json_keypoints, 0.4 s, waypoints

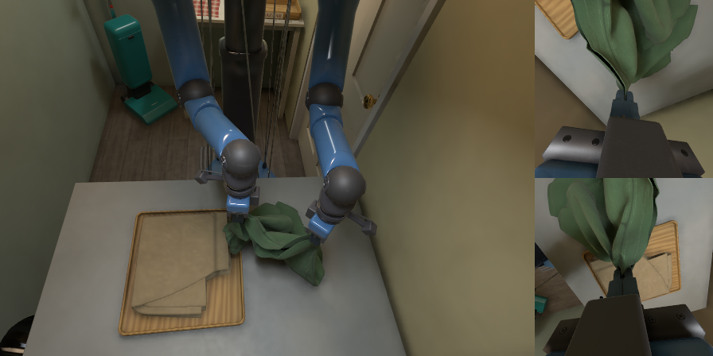R 551 -62 249, 7 0 -100, 99 -15 7, 5. L 627 129 252, 7 -2 -100, -71 70 -6, 3. Base. Camera 898 -102 937, -55 15 -82, 12 99 10
{"right": {"points": [543.0, -61.4, 369.0, 539.0, -59.9, 248.4, 564.0, -63.9, 250.2]}, "left": {"points": [619.0, 131.0, 371.3, 619.0, 137.0, 250.9, 635.3, 121.1, 252.3]}, "base": [0.0, 0.0, 0.000]}

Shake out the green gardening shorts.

{"right": {"points": [546.8, -66.7, 404.0, 560.2, -66.0, 284.3, 579.7, -68.4, 288.2]}, "left": {"points": [608.4, 153.8, 404.4, 622.8, 156.6, 284.9, 639.6, 144.8, 288.4]}, "base": [0.1, 0.0, 0.000]}
